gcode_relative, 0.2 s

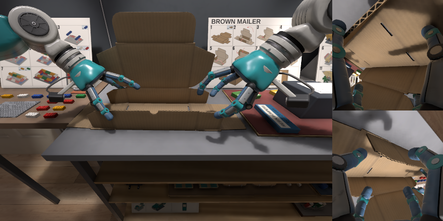R 419 -124 84, 12 55 -82, 15 81 57, 81, tips 0 -47 123, 47 0 123, 0 47 123, -47 0 123. L 471 142 56, 2 -60 -80, -6 80 -60, 126, tips 0 68 124, 78 0 121, 0 -74 123, -76 0 121. Base. Head 0 36. Camera 162 0 241, 81 0 -58, 0 -100 0

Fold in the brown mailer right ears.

T1 G91 G1 X0.0 Y0.0 Z0.0 A0.0 B0.0 C0.0 S81.5
T2 G91 G1 X3.4 Y0.2 Z2.0
